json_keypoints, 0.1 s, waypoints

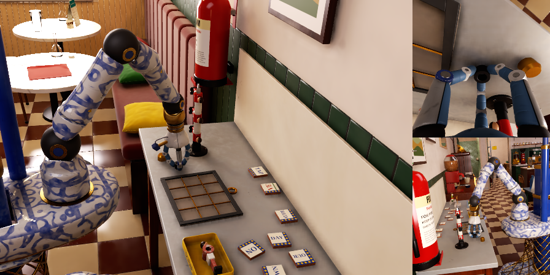R 470 48 18, 11 2 -99, 32 95 5, 24, tips 0 -19 146, 18 10 147, -17 10 146. Base. Camera -140 -1165 841, 45 76 -46, 87 -49 4
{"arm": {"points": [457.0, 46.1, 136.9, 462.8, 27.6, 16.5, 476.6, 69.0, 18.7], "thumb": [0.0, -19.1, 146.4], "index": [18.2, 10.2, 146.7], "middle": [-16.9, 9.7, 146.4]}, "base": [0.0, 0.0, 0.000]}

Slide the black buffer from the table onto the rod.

{"arm": {"points": [459.0, 46.2, 176.3, 466.7, 35.0, 56.2, 475.8, 62.0, 57.7], "thumb": [0.0, -12.0, 144.0], "index": [7.7, 4.1, 142.2], "middle": [-6.9, 5.1, 142.2]}, "base": [0.4, -0.9, 0.000]}
